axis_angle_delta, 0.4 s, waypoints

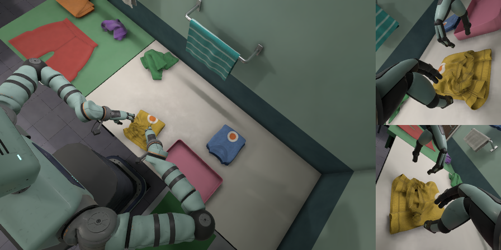R 401 -85 87, 5 13 -99, 58 81 14, 40, tips 13 13 104, 17 66 105, 4 66 105. L 385 55 88, 10 -10 -99, -83 54 -14, 41, tips 13 -12 104, 18 -66 105, 4 -65 106. Base. Camera 281 -307 1037, 29 13 -95, 65 -75 10

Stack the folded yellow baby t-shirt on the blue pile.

right position: 1.3 -0.9 1.4; rotation: -0.53 0.01 0.85 6.1; gripper: 4.0; thumb: 0.0 0.0 0.0; index: 0.0 0.0 0.0; middle: 0.0 0.0 0.0
left position: 0.9 1.1 1.4; rotation: 0.39 0.15 -0.91 7.1; thumb: 0.0 0.0 0.0; index: 0.0 -0.1 0.0; middle: 0.0 0.1 0.0
base: 0.0 0.0 0.0
